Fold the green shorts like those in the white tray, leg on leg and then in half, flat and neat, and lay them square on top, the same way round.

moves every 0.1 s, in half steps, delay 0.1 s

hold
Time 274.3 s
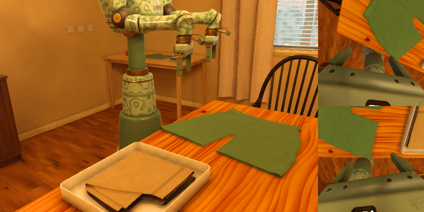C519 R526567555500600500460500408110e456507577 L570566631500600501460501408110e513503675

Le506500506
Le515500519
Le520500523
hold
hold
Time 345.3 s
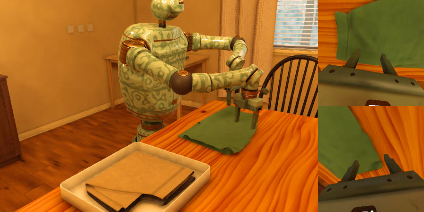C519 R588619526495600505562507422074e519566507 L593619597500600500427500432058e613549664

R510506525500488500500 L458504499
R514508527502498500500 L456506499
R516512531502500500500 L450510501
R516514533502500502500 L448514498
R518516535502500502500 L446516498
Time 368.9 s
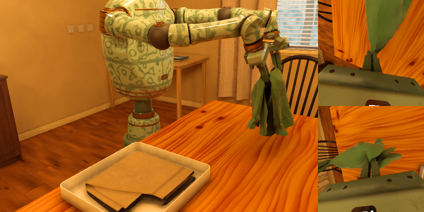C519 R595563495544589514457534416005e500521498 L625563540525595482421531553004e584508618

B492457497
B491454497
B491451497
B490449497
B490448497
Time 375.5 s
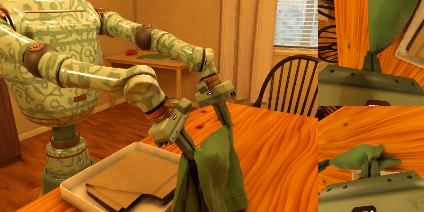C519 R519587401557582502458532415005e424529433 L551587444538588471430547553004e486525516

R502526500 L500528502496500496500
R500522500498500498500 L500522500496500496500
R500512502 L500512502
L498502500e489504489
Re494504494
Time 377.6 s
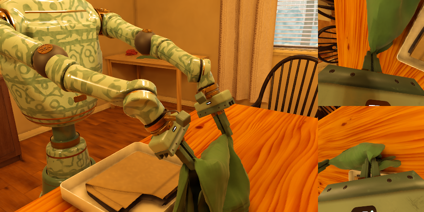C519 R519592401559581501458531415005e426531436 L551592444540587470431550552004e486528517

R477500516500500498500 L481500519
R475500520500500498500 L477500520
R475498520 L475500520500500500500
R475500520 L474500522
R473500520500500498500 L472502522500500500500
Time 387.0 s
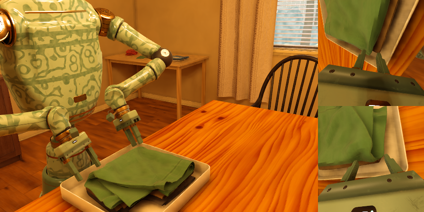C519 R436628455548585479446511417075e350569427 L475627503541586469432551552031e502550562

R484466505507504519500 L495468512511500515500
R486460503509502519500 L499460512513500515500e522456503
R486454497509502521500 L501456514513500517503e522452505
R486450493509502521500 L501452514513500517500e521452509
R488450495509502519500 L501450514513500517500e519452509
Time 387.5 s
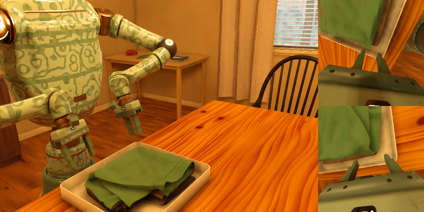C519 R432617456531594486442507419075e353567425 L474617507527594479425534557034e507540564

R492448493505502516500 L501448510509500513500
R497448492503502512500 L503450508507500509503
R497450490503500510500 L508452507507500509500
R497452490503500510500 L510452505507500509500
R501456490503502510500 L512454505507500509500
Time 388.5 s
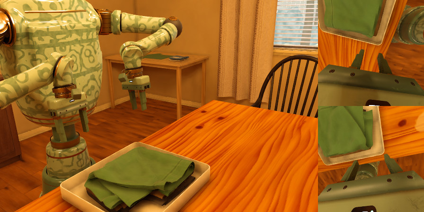C519 R430592450511599493440501420075e367554413 L478591510510599492421513560040e513518570

R500484496 L504484498
hold
hold
L500500502
hold
hold
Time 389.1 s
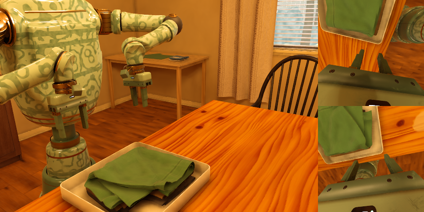C519 R430589450509599494440500420075e369551411 L479588509508599493421511560040e513516571

R500502500
R502502500 L500502500
hold
hold
hold
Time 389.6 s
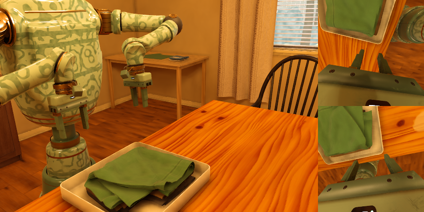C519 R431589450509599494440500420075e369551411 L480589509508599493421511560040e513516571

R496492498500500500507 L502492504500500500514
R492486493500500500517 L505484508500500500535
R491480489 L507480513
R491478487500502500511 L509478515500498500521
R491476487 L509476513
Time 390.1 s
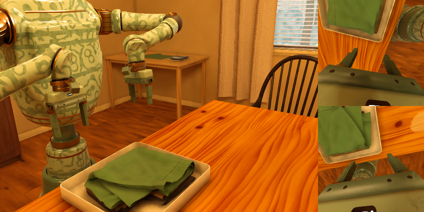C519 R429585448509599494440500420103e368548409 L481585512508599493420511560097e514513575

R489476487500500500507 L511476513502500500514
R491480489 L509480511
R493484491 L505484510
R496490496 L504490506
hold
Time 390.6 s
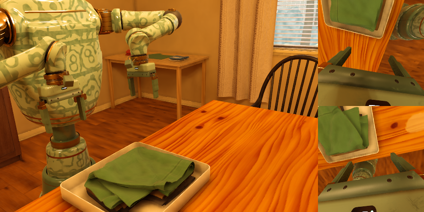C519 R427581445509599494440501420110e365543407 L483580514508599494420510560110e514510579

hold
hold
hold
hold
hold
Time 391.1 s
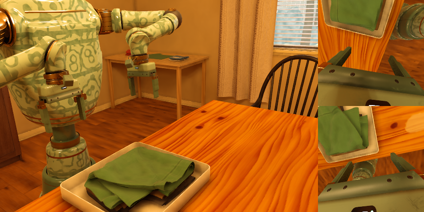C519 R427581445509599494440500420110e365543407 L483580514508599494420510560110e514510579

hold
hold
hold
hold
hold
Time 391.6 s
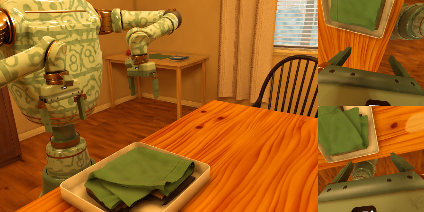C519 R427581445509599494440500420110e365543407 L483580514508599494420510560110e514510579

done
